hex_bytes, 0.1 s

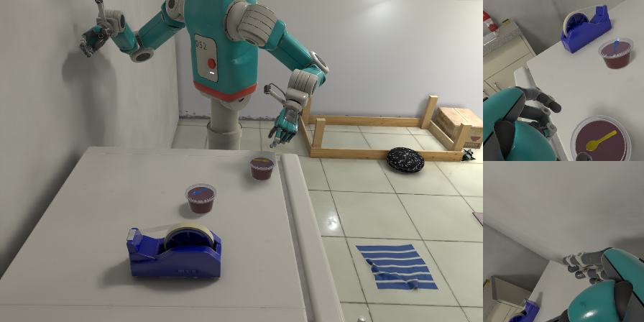R -342 243 934, 53 -7 -85, -78 37 -51, 63, tips 10 -8 81, 14 69 82, 3 70 83, -8 70 80, -19 69 68. L 86 429 784, -47 88 -4, 0 5 100, 28, tips 10 -6 74, 10 -58 74, 4 -29 49, -6 -26 43, -14 -26 39. Camera 1371, 2 53 85, 100 -4 0

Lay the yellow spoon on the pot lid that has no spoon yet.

8007FC7FB8008008000008008008008008008008008008008008008008008008007A28347078747E383E772800800800800800800800800800800800800800800800
